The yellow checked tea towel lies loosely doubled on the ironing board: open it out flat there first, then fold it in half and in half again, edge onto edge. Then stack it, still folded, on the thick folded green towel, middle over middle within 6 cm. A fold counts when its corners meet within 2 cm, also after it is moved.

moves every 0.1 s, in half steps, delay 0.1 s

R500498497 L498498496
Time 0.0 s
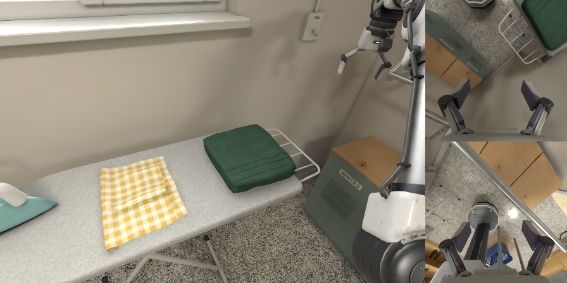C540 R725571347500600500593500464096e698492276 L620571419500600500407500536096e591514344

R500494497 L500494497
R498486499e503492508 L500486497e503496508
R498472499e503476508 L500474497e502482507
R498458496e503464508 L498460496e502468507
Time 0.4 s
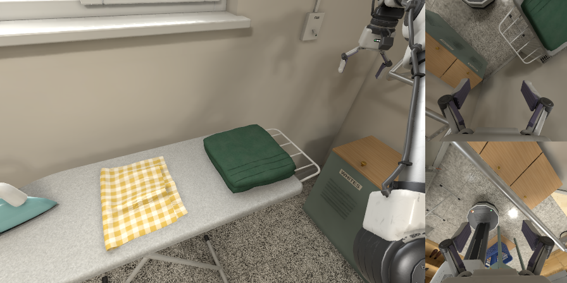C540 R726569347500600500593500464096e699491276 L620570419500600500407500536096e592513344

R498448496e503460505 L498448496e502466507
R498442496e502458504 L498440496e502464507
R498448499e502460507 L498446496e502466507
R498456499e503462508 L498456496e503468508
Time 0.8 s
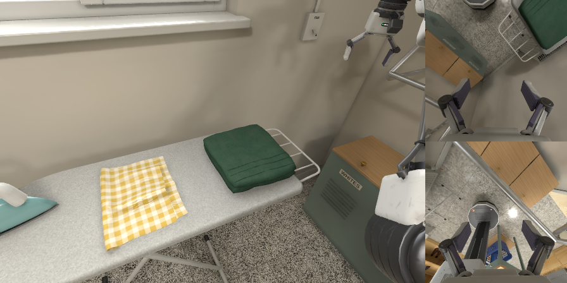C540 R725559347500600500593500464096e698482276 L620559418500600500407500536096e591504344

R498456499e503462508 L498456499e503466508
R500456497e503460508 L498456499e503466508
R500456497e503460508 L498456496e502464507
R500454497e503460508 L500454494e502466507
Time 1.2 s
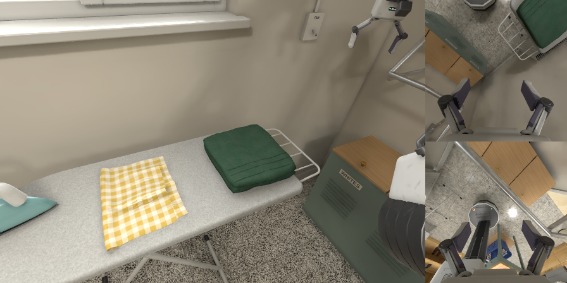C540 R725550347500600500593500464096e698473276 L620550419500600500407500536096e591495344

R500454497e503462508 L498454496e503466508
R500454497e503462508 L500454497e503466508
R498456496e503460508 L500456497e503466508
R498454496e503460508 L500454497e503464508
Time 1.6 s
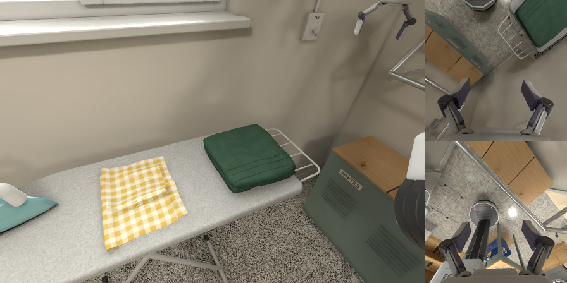C540 R726541347500600500593500464096e698464276 L620541419500600500407500536096e591486344

R500458497e503460508 L498458496e502464507
R498468499e505464512 L498468496e502468507
R498484499e504480511 L498482496e503484508
hold
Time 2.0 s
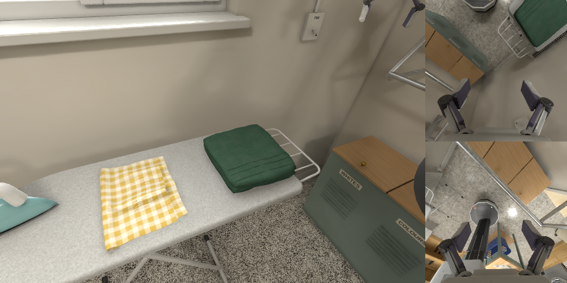C540 R725533347500600500593500464096e698455276 L620533418500600500407500536096e591477344

R500498497
hold
hold
L492500493500500500485
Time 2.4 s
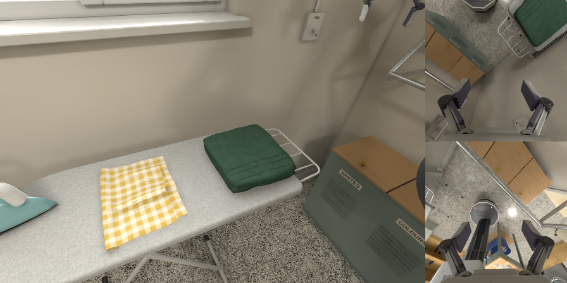C540 R726533347500600500593500464096e699454276 L620534419500600500407500536096e591476344

L459518483497496500500
L424536471493492502500
L403546466492490501500
L398546464490490499500
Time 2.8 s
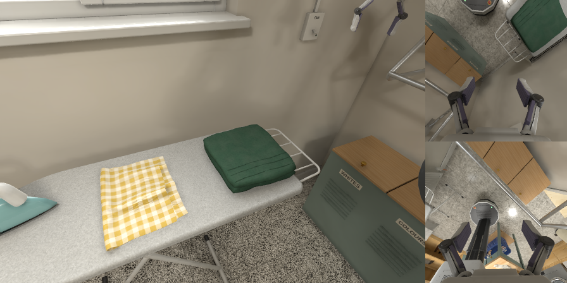C540 R726533347500600500593500464096e699454276 L610539415499600497405501532081e586472343

L400546463489490501500
L401546464490492502500
L404546464490492502500
L404546464489490504500
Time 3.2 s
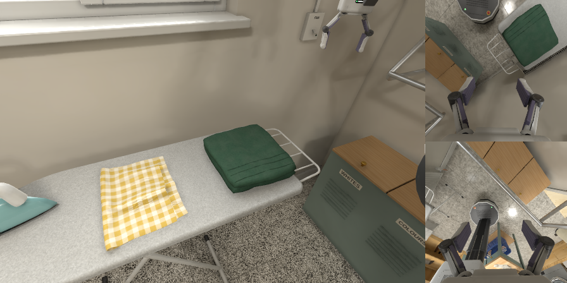C540 R725533347500600500593500464096e699454276 L590549408501599490404503526081e570468342

L403546466489490504500
L401548464489490504500
L401546464490490502500
L403546466492490503500
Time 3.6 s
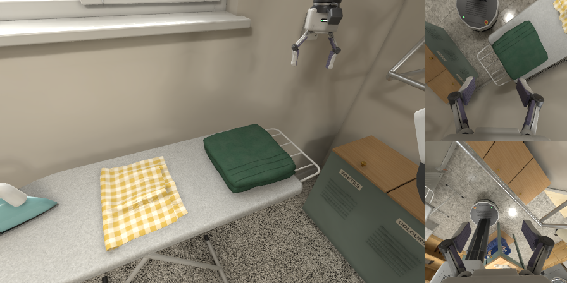C540 R725533347500600500593500464096e699454276 L570559401501598482402504519081e552470342

L404546464490492505500
L404546464489492504500
L404546464489490504500
L401546464489490504500
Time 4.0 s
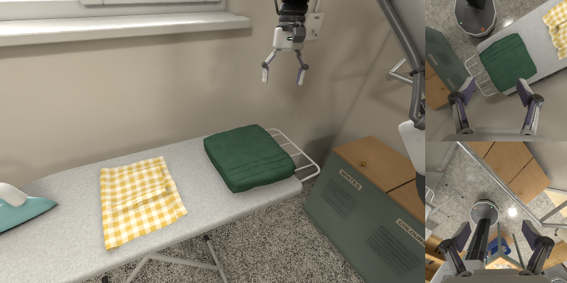C540 R725533347500600500593500464096e699454276 L550569395502597476401505512081e532477341

L401546464490490505500
L401546464490490505500
L401546464490490505500
L401546464489490504500
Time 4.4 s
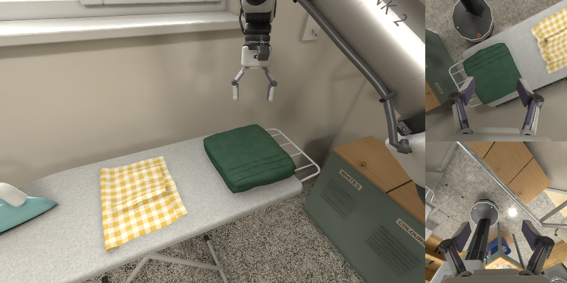C540 R725533347500600500593500464096e699454276 L530579388503595469400505505081e512488338

L401546464489490504500
L402546463489492504500
L402546463490492505500
L401546464490490505500
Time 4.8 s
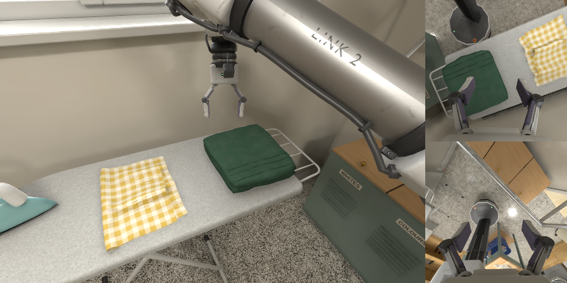C540 R725533347500600500593500464096e699454276 L511589381505593463400504498081e497503332

L400546463489490504500
L401546461489490504500
L401546461489490504500
L401546461490490505500
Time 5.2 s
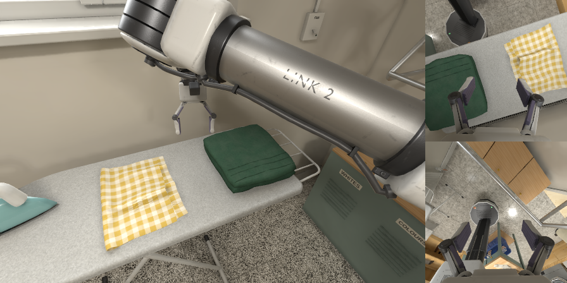C540 R725533347500600500593500464096e699454276 L491600375507590457400503491081e488517326

L401544461490492505500
L407540464490492505500
L440522477
L477506490
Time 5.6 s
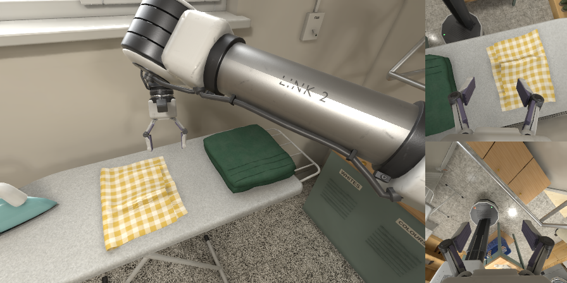C540 R725533347500600500593500464096e699454276 L472609368509587451401502484081e487524327

hold
hold
hold
L500496494
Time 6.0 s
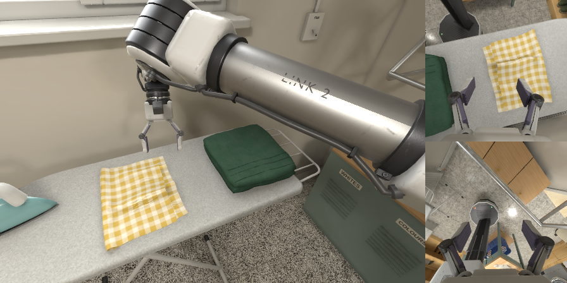C540 R725533347500600500593500464096e699454276 L471610368508587451401500484081e488525329

L500496494
L501494490
hold
L502494491
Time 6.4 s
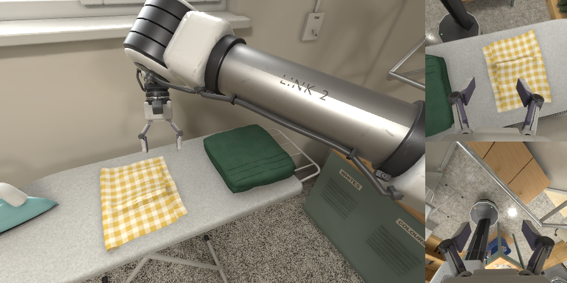C540 R725533347500600500593500464096e699454276 L470610368508587451401500484081e488525328

hold
hold
hold
L502514491499524502490
L504530490497548500500
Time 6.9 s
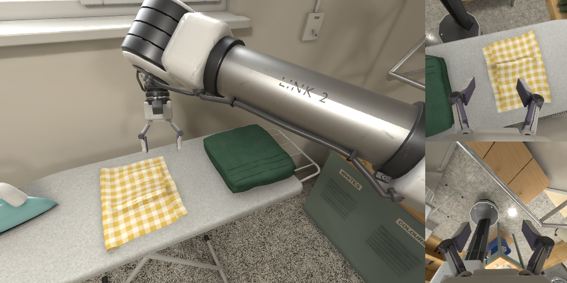C540 R725533347500600500593500464096e699454277 L470609368508587451401500484081e487525327

L505538491497560500500
L502538494499562502500
L502538494499562502500
L502538494500560500500
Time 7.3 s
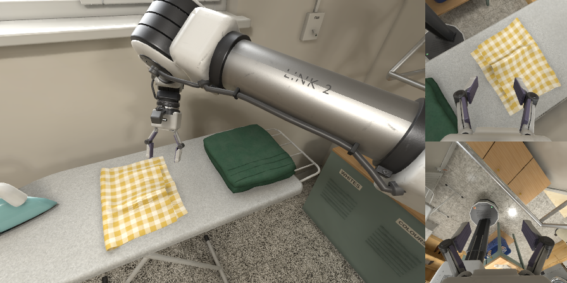C540 R725533347500600500593500464096e699454277 L471617367488586450403500523071e490524331

L504538493500562500500
L504538493500562500500
L504538495499562502500
L503540497499560502500
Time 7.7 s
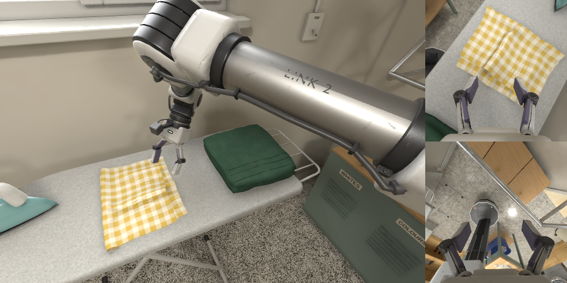C540 R725533347500600500593500464096e699454276 L471626366468585459421500562071e490525331

L504538495500554500500
L504536495500546500500
L501532496502528501500
L501528496502512501500
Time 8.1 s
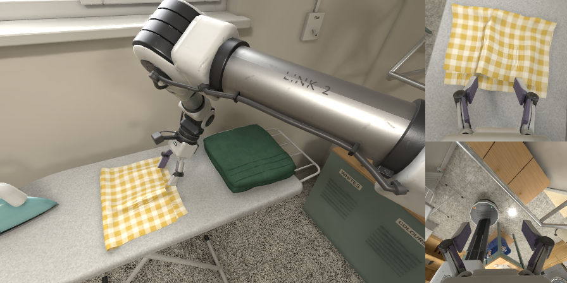C540 R725533347500600500593500464096e699454277 L471635366453584473451501587071e490527331

L503526497
L503524497501502498500
L501514498
hold
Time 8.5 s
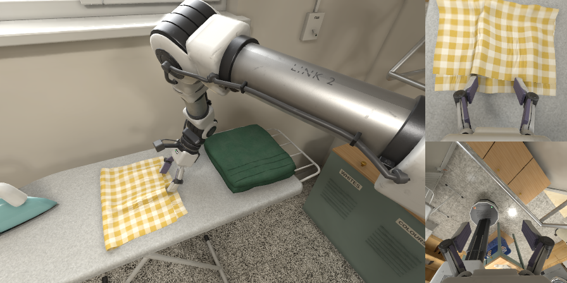C540 R725533347500600500593500464096e699454277 L472641366452584476456500590071e495528338

hold
hold
hold
hold
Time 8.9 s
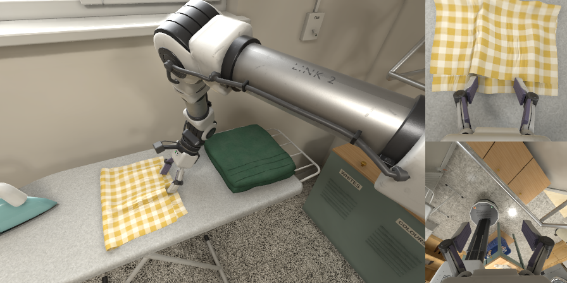C540 R725533347500600500593500464096e699454276 L471642366452585477457500590071e495528338

hold
L501496498
hold
hold
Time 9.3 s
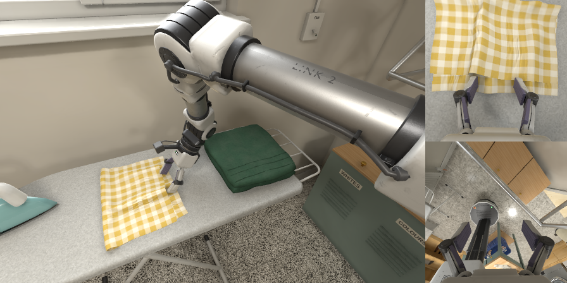C540 R725533347500600500593500464096e699454277 L472642366452585477457500590071e495528338

hold
L503500497
L503504497
hold
hold
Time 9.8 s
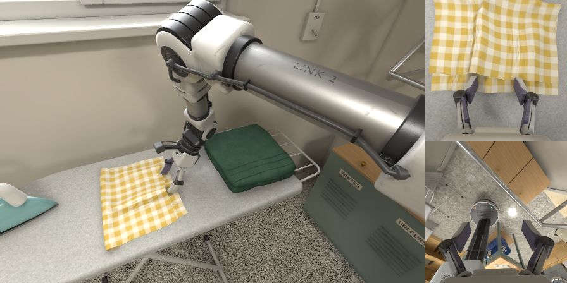C540 R725533347500600500593500464096e699454276 L472642366452584477457500590071e496528339

hold
L520508507500500500525
L541512517
L557514523501502498500
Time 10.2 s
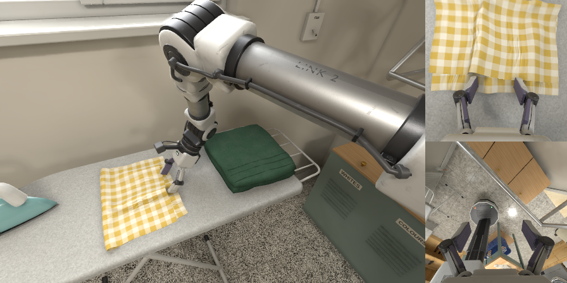C540 R725533347500600500593500464096e699454277 L473642367451584477457500590073e498528341

L561506524
L563498523500502497500
L561500521500502500500
L561500521500502500500
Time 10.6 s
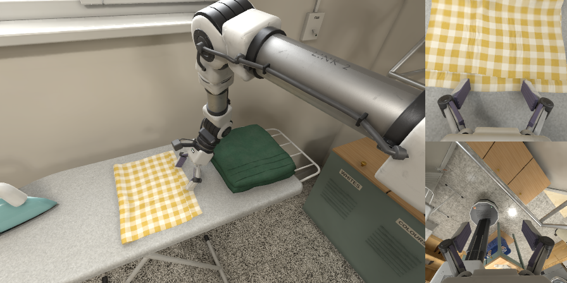C540 R725533348500600500593500464096e699454277 L484644372451584477458500591096e509526351

L561500521
L561500524
L557500523
L538500514
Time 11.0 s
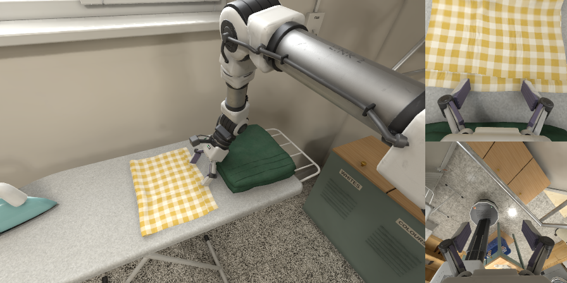C540 R725533347500600500593500464096e699454277 L496644377450584478459500591096e521526359

L514494505
L501464498
R498498496 L497434497501496498500
L493428496503478500500
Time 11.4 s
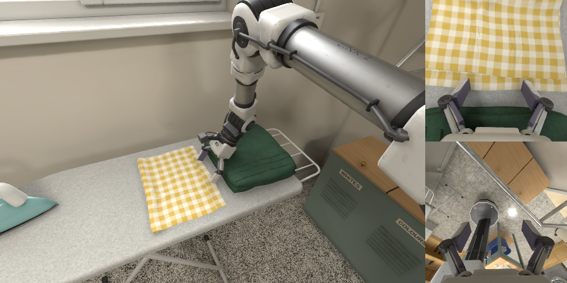C540 R725533347500600500593500464096e699454276 L501642380451584478459500591096e524524360

L487440497503456500500
L484452497504442498500
L484458500504438498500
L483462498504438498500
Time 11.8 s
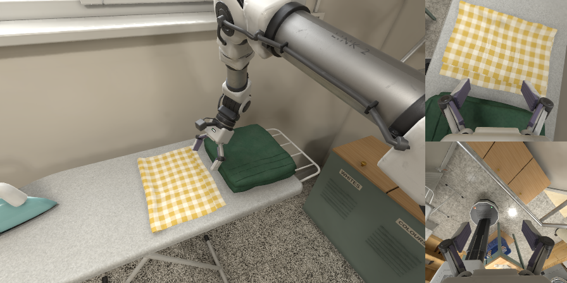C540 R725533347500600500593500464096e699454276 L499630380459585468437498578096e516517354

L483464498504438498500
L483462498504438501500
R502498494 L483462498504438501500
L484462500504440498500
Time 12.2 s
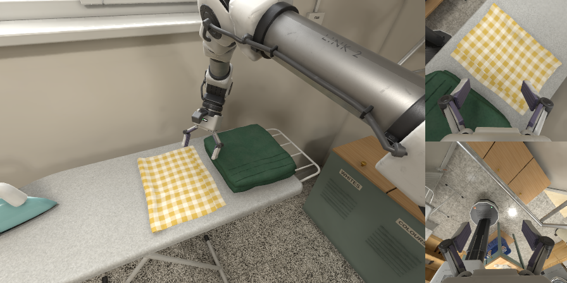C540 R725533347500600500593500464096e699454276 L495622380477587457410497543096e510517350

L484462500504440498500
L484464500504440498500
L483464498506438500500
L483464498506438500500
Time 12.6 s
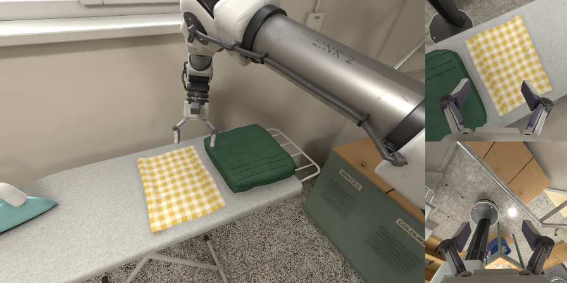C540 R725533347500600500593500464096e699454276 L492615381498589454400498501096e504517345

L484462500504440498500
L484462500504440498500
L486464498503444500500
L491478498503464500500
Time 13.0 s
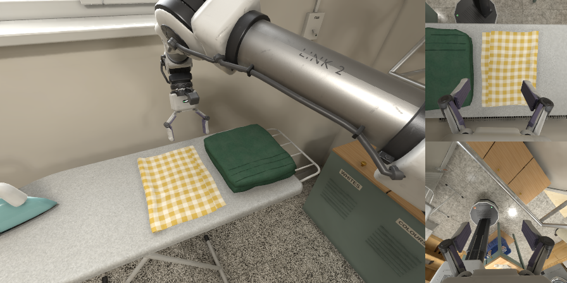C540 R725533347500600500593500464096e699454276 L488608382518590461409500458096e496518337

L498490496500486500500
hold
hold
R503500497
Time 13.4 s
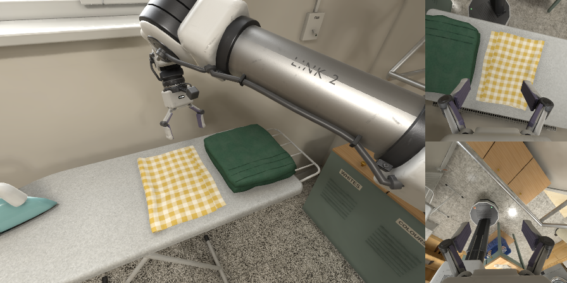C540 R725533347500600500593500464096e699454276 L487606382524590465418500443096e493519334

hold
hold
L499496492
hold
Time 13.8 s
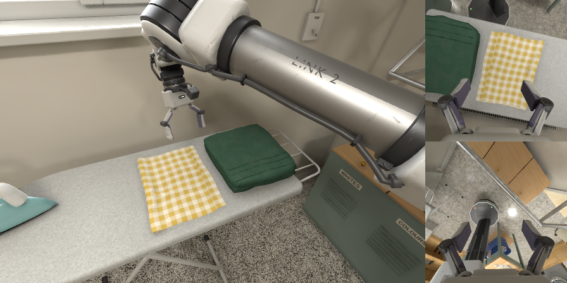C540 R725533347500600500593500464096e699454276 L487606382524590465417500444096e493519334

hold
hold
L499520513508488507460
L495542530512476513460
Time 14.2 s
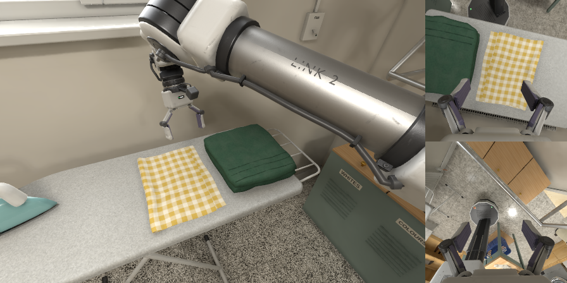C540 R725533347500600500593500464096e699454276 L486606382524590465417500444096e492519333

L493554539514470517460
L492554543515470519460
L492554543518472519475
L490554542518470519500
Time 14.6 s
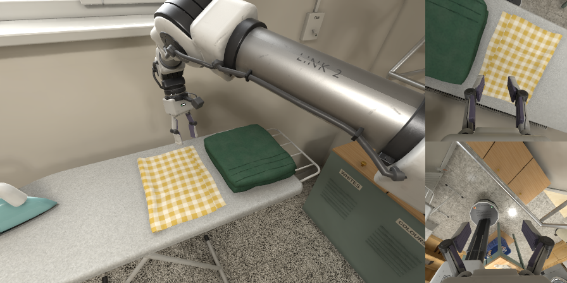C540 R725533347500600500593500464096e699454276 L485616389520595476429497430039e497521339

L491552540517470517500
L491552540517470517500
L493550539517474517500
L494548532515476516500
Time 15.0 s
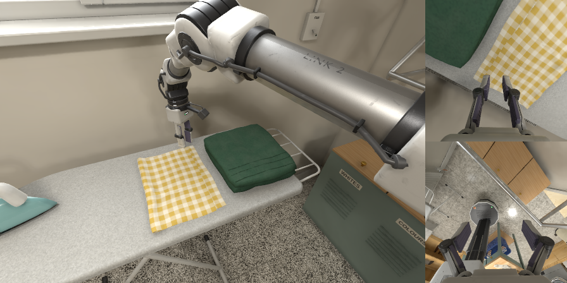C540 R725533347500600500593500464096e699454276 L483627398511599490445498416026e503526346

L494542522511484512500
L498538511508490507500
L502534504
L501534498
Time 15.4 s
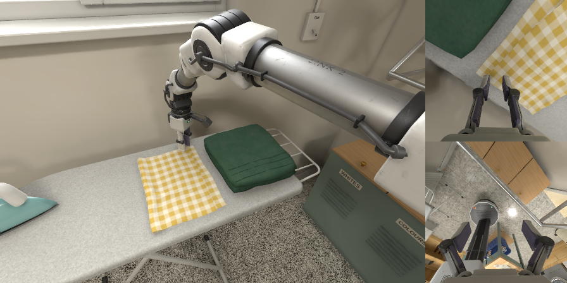C540 R725533347500600500593500464096e699454276 L482637404504600497456500410026e508532351

L500520497
hold
hold
L501500496
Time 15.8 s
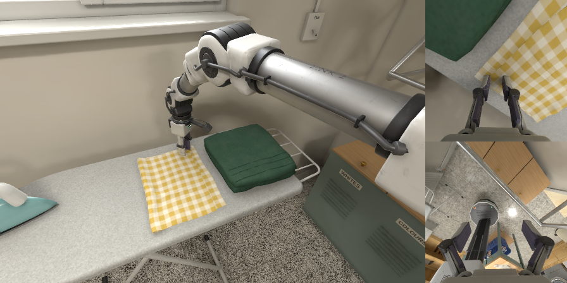C540 R725533347500600500593500464096e699454276 L482641404504600498457500410026e510536352

hold
L501500496500500500490
L501500496500500500490
L501500496500500500490
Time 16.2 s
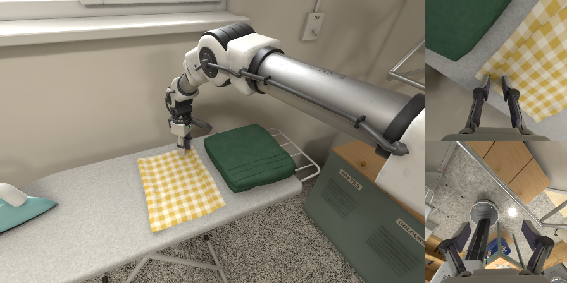C540 R725533347500600500593500464096e699454276 L482641404504600499457501410020e510536352

L501500496498500499492
L500500494498500499492
L500500494499500502495
hold
